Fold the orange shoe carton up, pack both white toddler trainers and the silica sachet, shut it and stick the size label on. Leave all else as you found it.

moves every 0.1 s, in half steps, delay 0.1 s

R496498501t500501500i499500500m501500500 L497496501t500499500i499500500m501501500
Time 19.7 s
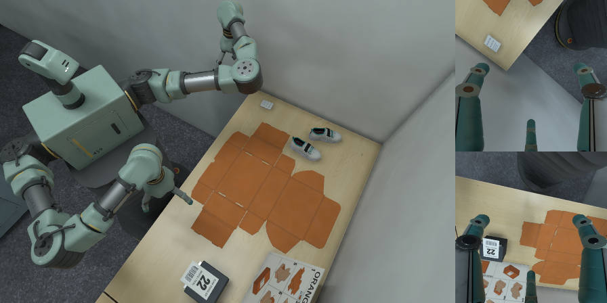C562 R441711321500600500577500564142t500418647i571541647m429541647e392665273 L495716472500600500423500437142t500582647i571459647m429459647e507665404

R482492457503494492500t500509500i492496500m508496500 L496458492519508511500t500491500i492505500m508505500
R458484389509484482500t500512500i490494500m510494500 L498398482551520529500t500488500i490506500m510506500
R428480329513478471500t500511500i491494500m509494500 L500342460582528543500t500489500i490506500m510506500
R403482305513476464500t500508499i491495499m509495499 L498312435597532548500t500492500i491505500m509505500
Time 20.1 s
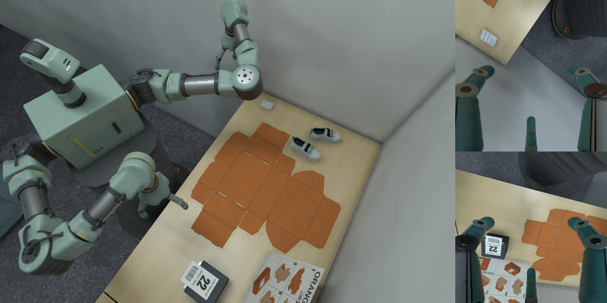C562 R439709312505600503574494567128t500428647i562536647m438536647e386666269 L495707471491598516419502442128t500572647i563464647m437464647e507666398

R384488315510478461500t500506500i491495500m509495500 L499306416603530550500t500494500i490506500m510505500
R372494336507482462500t500505500i491495500m509495500 L499310408604526548500t500495500i490506500m510505500e450618373
R365502361506488462500t500506500i490494500m510494500 L499318404604524548500t500495500i491505500m510505500e447624400
R360510381507492462500t500507500i490494500m510494500 L497326397604520547500t500493500i490506500m510506500e449626428
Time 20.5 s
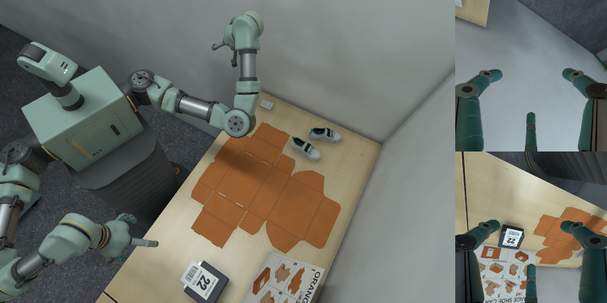C562 R418708278529595512560472575105t500436647i551530647m449530647e338676251 L494671457474561575408507462104t500564647i550471647m450471647e499687369

R359520397507498462500t500508500i490494500m510494500 L494332387604516548500t500492500i490506500m510506500
R359530413509502463500t500508500i490494500m510494500 L493340378606510549500t500492500i490506500m510506500
R368534431512508462500t500508500i490494500m510494500 L495346373605504551500t500492500i490506500m510506500
R377536447515512459500t500508500i490494500m510494500 L499354368606496554500t500492500i490506500m510506500
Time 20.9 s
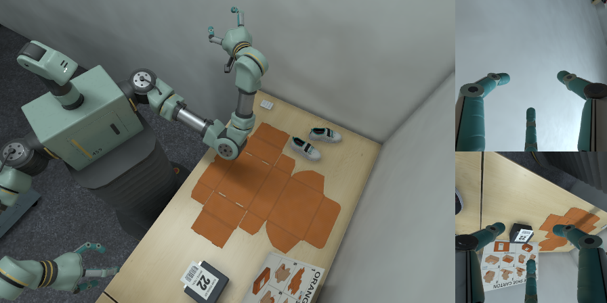C562 R398711264547587517552458574083t500445647i541523647m459523647e309685255 L493645441472508596404502472083t500555647i541477647m460476647e493702364

R392534463514518456500t500508500i489494500m511494500 L505368363606488554500t500491500i489506500m510506500e491606560
R408530473512522455500t500511500i490494500m510494500 L512380357606480554500t500490500i490506500m510506500
R427522480510524455500t500512500i495497500m505497500 L517396349607474552500t500488500i495503500m505503500
R445516482508526454500t500512500i496498500m504498500 L523412338607466550500t500488500i496502500m504503500
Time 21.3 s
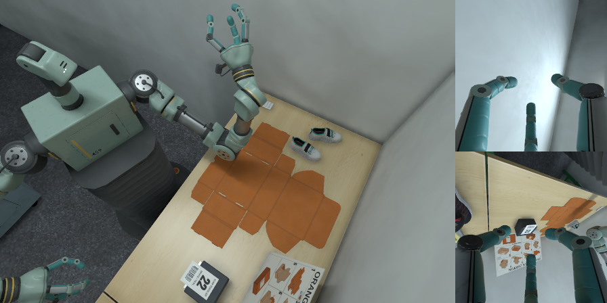C562 R380717257569571518546439565058t500456647i529517647m471517647e278687270 L494621416474445579407491464058t500544647i529484647m471483647e491719371

R464510481504530453500t500512500 L526436329609460546500t500488500
R482504481502532454500t500506498i490494497m510494497 L529458321608454542500t500494498i490506497m510506497
R498500476499534455500t500503500i499499500m501499500 L530484317608448535500t500496500i499500500m501500500
R513496475496534458500t500505499i494496498m506496498 L531506315608446531500t500498500
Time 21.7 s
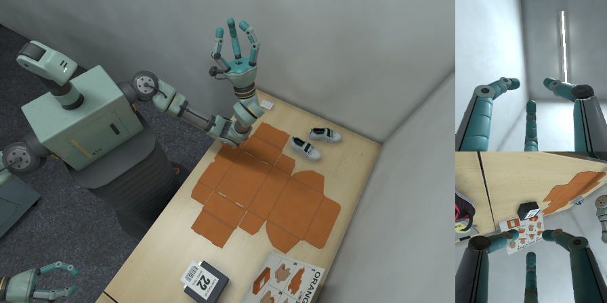C562 R376718253589546505536425555040t500468646i522513646m478513646e263677285 L499609382484403518422501437039t500532646i522487646m478487646e493731393

R531496473494534464500t500501501i504502501m496502501 L530534317606444524500
R548494473492534469500 L531560322605446517500
R565498473494534476500 L533586329605448511500
R578504473495532483500 L536608337604450506500
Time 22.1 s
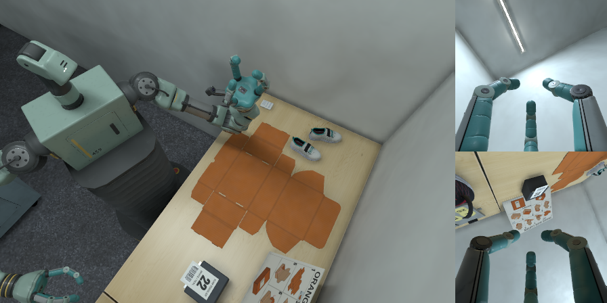C562 R381718249595530488531421552042t500470647i525514646m475514646e263679285 L503615353497407464440530426044t500530647i526485647m474485647e495731405

R592512476497530490500 L540632349604452500500
R603522476499530497500 L542650360604454495500e531424590
R615530478502528507500 L548670375603460491500e534406587
R623540479505528515500 L552684391605464487500e535396568
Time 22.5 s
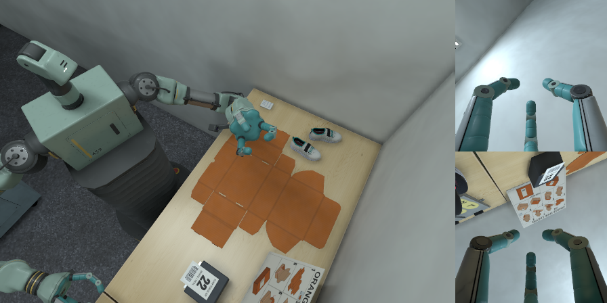C562 R399721243592525469537420547044t500470647i526515646m474515646e277690271 L511642322515448416460575447044t500530647i526485647m474485647e500721423

R630546477511526523500 L560700407607470486500
R638550478515526529500 L562708423609478482500
R643550482519526535500 L564714442609486480500
R646550485522526538500 L564716459612494479500
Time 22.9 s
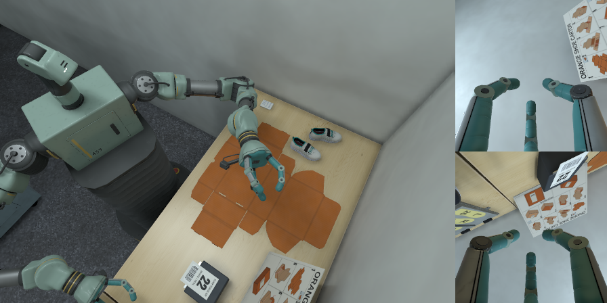C562 R419729239584537460552422536044t500469647i526515646m474515646e296695260 L519674307525495403472595488044t500530647i526485647m474485647e504709428

R645546493530528541500 L564712481612504479500
R645538504535528545500 L561704497612514479500
R640528524540530547500 L560686517609524482500
R637514544546530549500 L559664536607532486500
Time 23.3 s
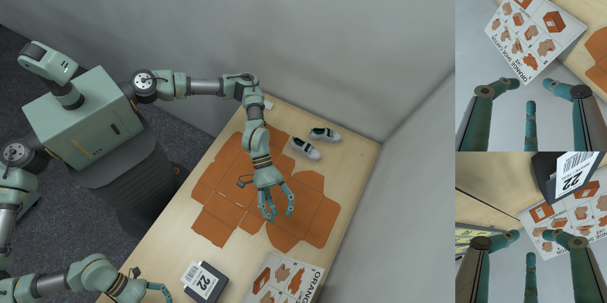C562 R446738237562566458576435510044t500469647i526515646m474515646e340691252 L532716304525557421487582555044t500530647i526485647m474485647e508697419

R628500574552528549500 L563632561602538488500
R621484606558526547500 L564598581596542493500
R590478603550518537500 L552560574574536495500
R552480572 L527526548545522499500
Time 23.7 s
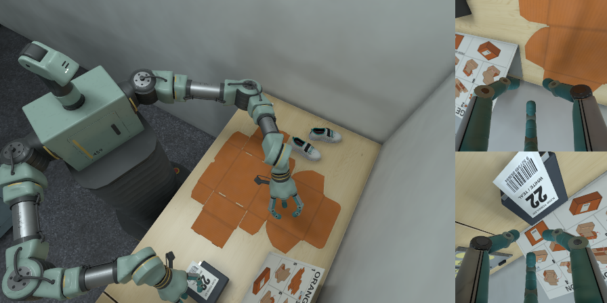C562 R465739249538588471588456484044t500469647i526515646m474515646e367683257 L542736314517587454505546589044t500530647i526485647m474485647e509693409

R517488534514504509500 L507506522
R498496510
hold
hold
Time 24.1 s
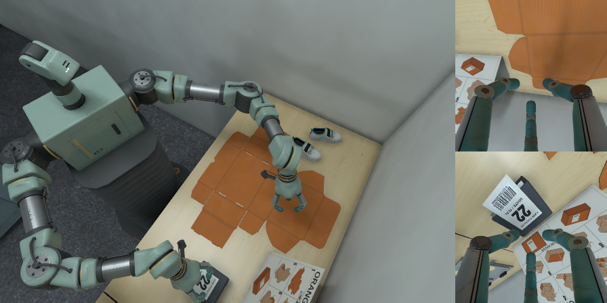C562 R469737255531593479591464477044t500469647i526515646m474515646e379679263 L544738319514593465511534594044t500530647i526485647m474485647e509691404

hold
hold
R497496503
hold
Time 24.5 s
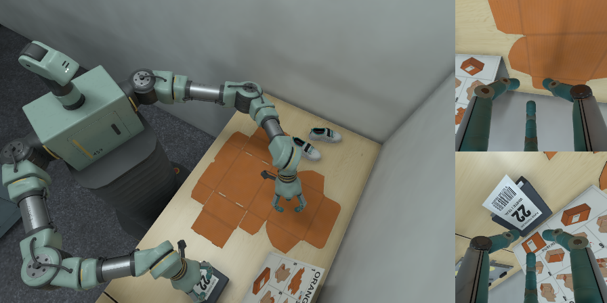C562 R469738256531593479591464477044t500469647i526515646m474515646e380679263 L545738319514593465511533594044t500530647i526485647m474485647e509691404

R495494502
hold
L497496501
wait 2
B499500502
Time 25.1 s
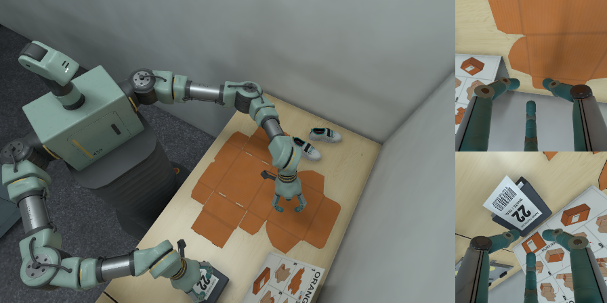C562 R469737256531593479591464477044t500469647i526515646m474515646e379679263 L545738319514593465511533594044t500530647i526485647m474485647e509691404

R496498501 B495501511
B489502527
B482503543
B476504556
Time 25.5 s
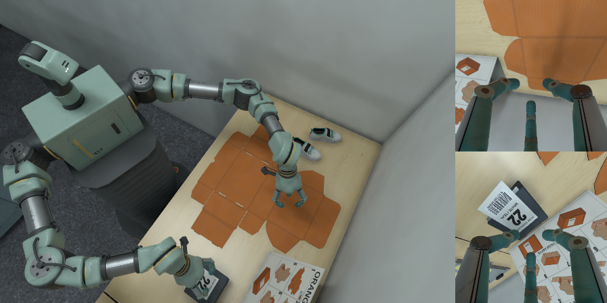C562 R474738263532593481592464482044t500469647i526515646m474515646e386678268 L546738330516593467505533594044t500530647i526485647m474485647e505691419

B473504564
B472504565
B474504560
B479503549
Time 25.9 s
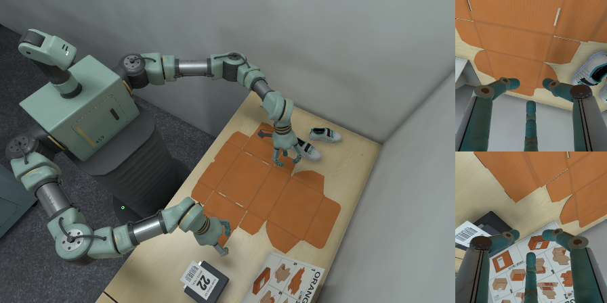C562 R488737296535593487593464500044t500469647i526515646m474515646e401679283 L547738375522593469488534593044t500530647i526485647m474485647e490691453

B486502535
B493501517
hold
hold
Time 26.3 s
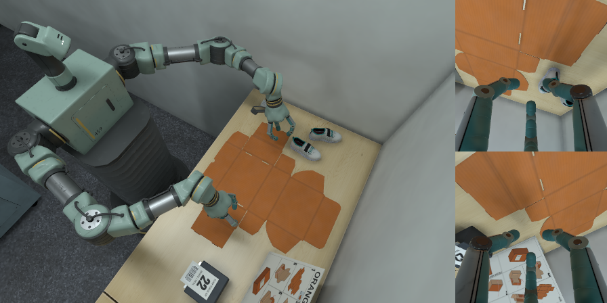C562 R492737310536593490593464507044t500469647i526515646m474515646e406679289 L544738394525593471480534592044t500530647i526485647m474485647e483691463

hold
hold
hold
hold
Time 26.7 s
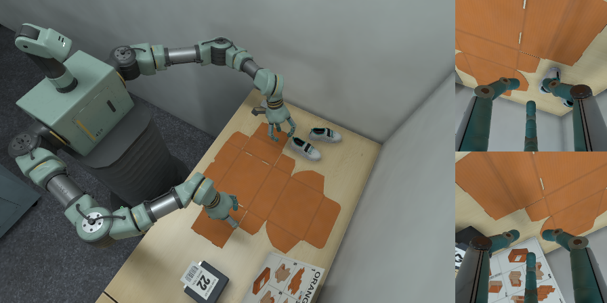C562 R493738310536593490593464507044t500469647i526515646m474515646e406679288 L545738393524593472480533592044t500530647i526485647m474485647e483691463

hold
hold
hold
hold
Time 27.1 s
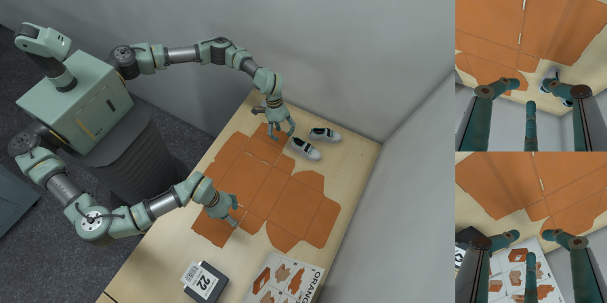C562 R493738310536593490593464507044t500469647i526515646m474515646e406679288 L544738394524593472480533592044t500530647i526485647m474485647e483691463

hold
R514532497 L509532488
R533568491 L523568477
R548600486 L534598466
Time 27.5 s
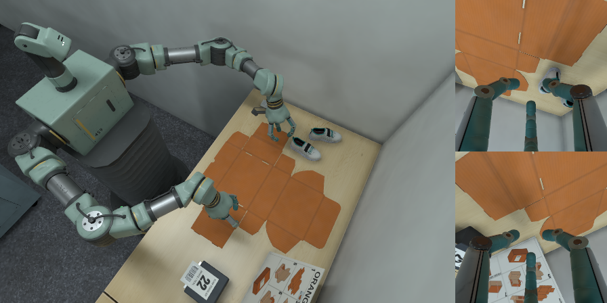C562 R494740310537593490593464507044t500469647i526515646m474515646e406679289 L545740393524593472480533592044t500530647i526485647m474485647e483692463

R553606483 L538604465
R547602483 L534600470
R535594485 L528590476
R525582484 L523580485
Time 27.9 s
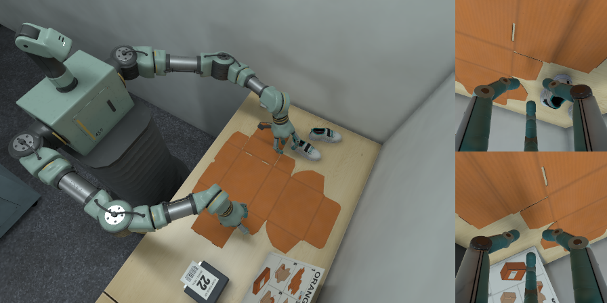C562 R504760307536593490593465507044t500469647i526515646m474515646e413695299 L553760387524593472480533592044t500530647i526485647m474485647e484702449

R515570482 L519568490
R507548488 L512546496501498498500
R501524492
hold
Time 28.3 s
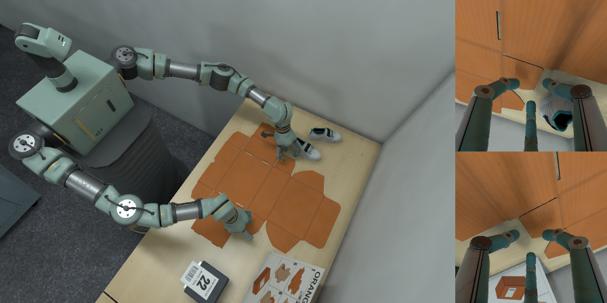C562 R506769305536593490593465507044t500469647i526515646m474515646e415700304 L556770386524593472480533592044t500530647i526485647m474485647e483706443

hold
hold
hold
L496496499
hold
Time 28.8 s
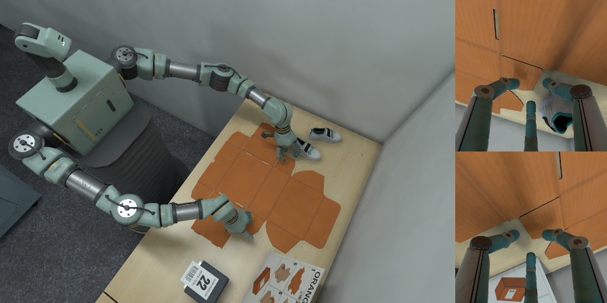C562 R506770304536593490593464507044t500469647i526515646m474515646e415701305 L556770386525593472480533592044t500530647i526485647m474485647e483706443

R494494500
hold
hold
R494496500
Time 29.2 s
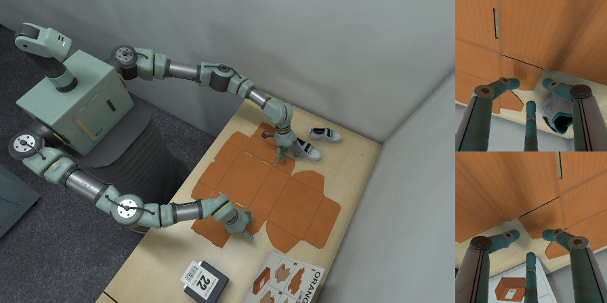C562 R506770304536593490593464507044t500469647i526515646m474515646e415701305 L556770386525593472480533592044t500530647i526485647m474485647e483706442

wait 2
R494498500 L496498501
R494502500 L496502501
R496508501 L494506500
R495510502 L494508500
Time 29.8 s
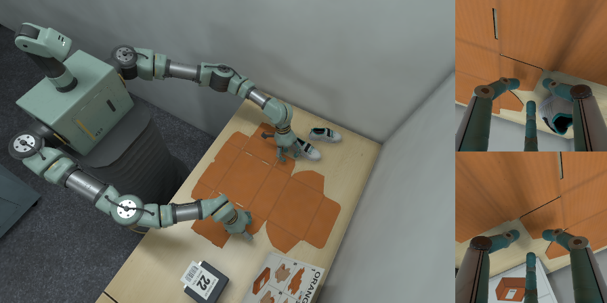C562 R506770304536593490593464507044t500469647i526515646m474515646e415701304 L556771386525593472480533592044t500530647i526485647m474485647e483706442

R495510502 L495510502
R495510502 L495510502
R495510502 L495510502
R495510502 L496508501
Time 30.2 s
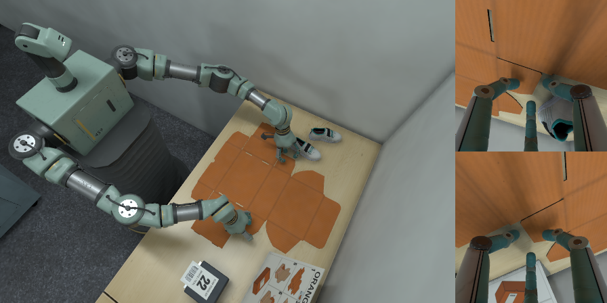C562 R506772304536593490593464507044t500469647i526515646m474515646e415703305 L556773386525593472480533592044t500530647i526485647m474485647e483708442

R496496501 L496496501
hold
hold
hold
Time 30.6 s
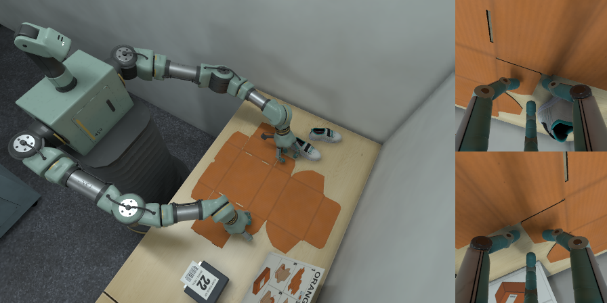C562 R506773304536593490593464507044t500470646i526515646m474515646e415703306 L556773386525593472480533592044t500529646i526485647m474485647e483708441

Lt500502501
hold
L494496500
R493496508502500501500 L490496498
R490496516 L484496498498502499500
R490496522 L477498498
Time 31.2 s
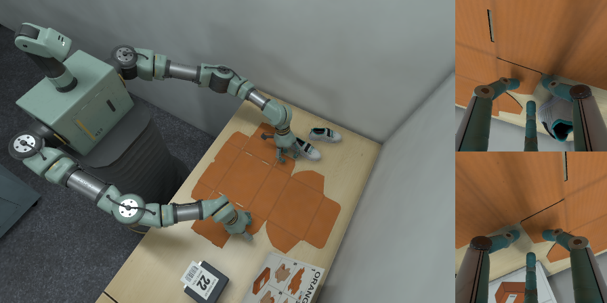C562 R506773305536593490593465507044t500470647i526515646m474515646e415703306 L556773386525593472480533592044t500530647i526485647m474485647e483708443

R487496523 L473498499
R478496524 L468498505t500502500
R465496526 L460498515t500502500
R454498526 L453498523
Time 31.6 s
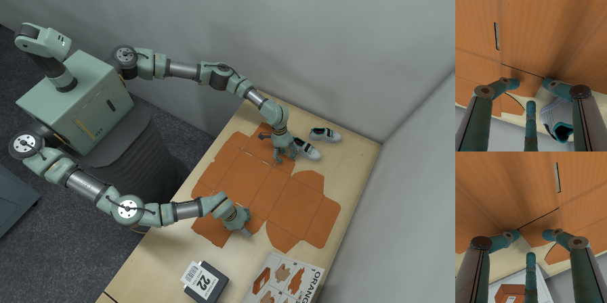C562 R504772309536593491593465507044t500470647i526515646m474515646e413703303 L552773386525593471480534592044t500530647i526485647m474485647e482709449

R448498526 L448498526
R446498521 L445498523500500500500
R444498514 L444498514
R443498505 L442498507
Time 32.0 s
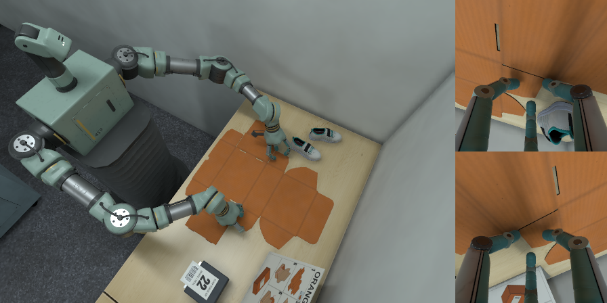C562 R497772313536593490593464507043t500471646i526515646m474515646e410702297 L545773390525592471480534592044t500530646i526485647m474485647e481709457

R442498500 L443498498
R443500494t500497501 L443498494t500503501
R443500492 L443498492
R458500493 L456498492
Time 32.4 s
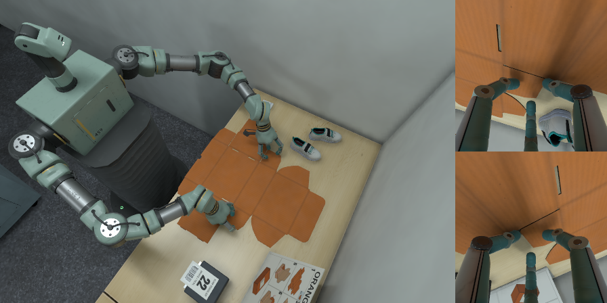C562 R487772313536593491593464507043t500471646i526515646m474515646e402702288 L535773390525592471481534592044t500530646i526485647m474485647e479709465

R474500495t500496501
L489500496
hold
hold
